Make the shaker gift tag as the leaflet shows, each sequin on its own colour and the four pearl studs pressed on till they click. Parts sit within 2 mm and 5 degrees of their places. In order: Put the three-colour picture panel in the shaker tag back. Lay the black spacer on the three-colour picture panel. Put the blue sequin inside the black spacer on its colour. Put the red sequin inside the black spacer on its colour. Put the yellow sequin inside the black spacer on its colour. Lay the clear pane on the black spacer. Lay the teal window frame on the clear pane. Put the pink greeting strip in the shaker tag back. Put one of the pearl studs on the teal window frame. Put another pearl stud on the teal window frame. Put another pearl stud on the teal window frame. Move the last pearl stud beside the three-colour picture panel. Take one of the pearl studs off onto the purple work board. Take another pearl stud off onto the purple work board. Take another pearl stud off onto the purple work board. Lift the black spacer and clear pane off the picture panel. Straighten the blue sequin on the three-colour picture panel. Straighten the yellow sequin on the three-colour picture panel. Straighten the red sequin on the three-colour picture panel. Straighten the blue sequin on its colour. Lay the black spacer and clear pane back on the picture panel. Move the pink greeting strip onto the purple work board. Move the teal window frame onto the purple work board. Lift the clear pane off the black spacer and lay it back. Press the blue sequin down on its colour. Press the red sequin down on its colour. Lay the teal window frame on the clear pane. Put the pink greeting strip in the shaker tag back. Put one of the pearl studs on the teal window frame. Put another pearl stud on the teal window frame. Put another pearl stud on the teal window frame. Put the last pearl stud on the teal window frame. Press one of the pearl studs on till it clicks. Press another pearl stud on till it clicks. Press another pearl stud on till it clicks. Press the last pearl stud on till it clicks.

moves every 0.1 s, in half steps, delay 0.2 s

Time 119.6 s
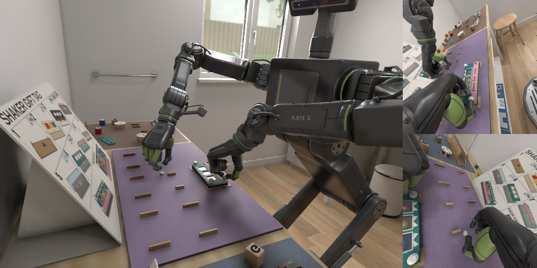C518 R473578409499600501464500407009t518530606i517565608m506544574r490540566l478539559e489496500 L518579398500600499580499440002t517466607i518443608m507455563r490457556l478458551e579513323

R501514501
R501520501
R500518500
R501514501
R503508500
hold
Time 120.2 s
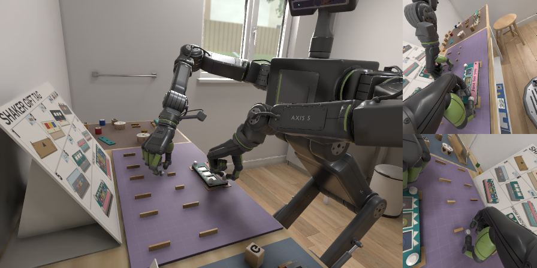C518 R473582409499600501464500407009t518530606i517565608m506544574r490540566l478539559e488498499 L518579398500600499580499440002t517466607i518443608m507455563r490457556l478458551e579513323

hold
R501498501t500505500i501494500 Lt501495498i501505497
Lt500498499i500502499
Ri501494500 Lt500501500i500499500
Ri501494499 Lt500504500i500497500
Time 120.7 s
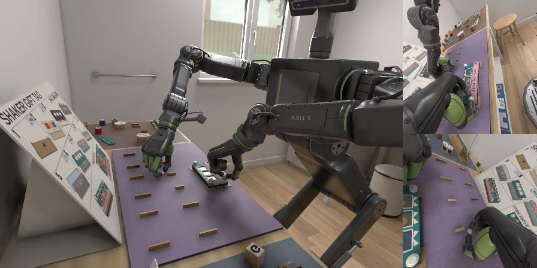C518 R473583409499600501464500407006t518532606i518562609m506544574r490540566l478539559e488499499 L518579398500600499580499440002t517466607i518443608m507455563r490457556l478458551e579513323

Rt500498500i500499499 Lt500506500i499494500
Rt500499499i500498498 Lt500503500i499493500m500501505r500500503l501501504
Rt500502498i500497498m500500497r500500497l500500498 Lm500502507r500501504l500501503
Rt500502498 Lt500499500m500502507r500502507l501502506
Rt501503499i501496499m500500497r500500497l501500497 Lm500500506r500501504l500501503
